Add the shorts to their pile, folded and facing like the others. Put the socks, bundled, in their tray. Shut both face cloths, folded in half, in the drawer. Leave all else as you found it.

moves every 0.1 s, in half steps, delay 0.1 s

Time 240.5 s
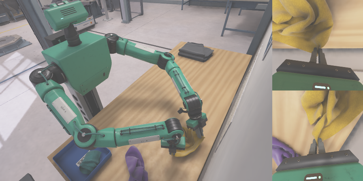C542 R526693339504600495599496487007e431636332 L569694361524590463581502558007e537633473

R472456517492468497500 L467456538498490504500e515480538
R471458515492468497500 L467458538500492506500
R471458518490468495500 L466458541500492506500
R472458520492470494500 L466458541498490504500
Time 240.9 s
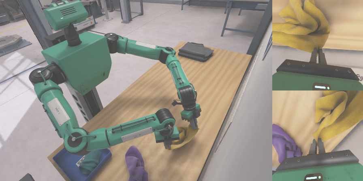C542 R520684343509599490599492513007e424633326 L562684370523590464577506564007e540629483

R473456518492470494500e480478478 L468456539498490504500
R472456517490468495500 L468456539500492506500
R472456520492468497500 L464458540498492507500
R470456521493468495500 L462458542497492505500
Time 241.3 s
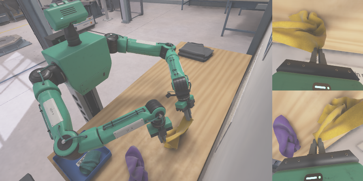C542 R515674347516598486593490537007e419628321 L555675379522591464572509569007e542626492

R466454525493470493500 L458456546500492506500e507480534
R464452529495474491500 L451452547501494507500e505476530
R461452532496474493500 L446450548500494506500e504480534
R460452533496474493500 L446452551500494506500
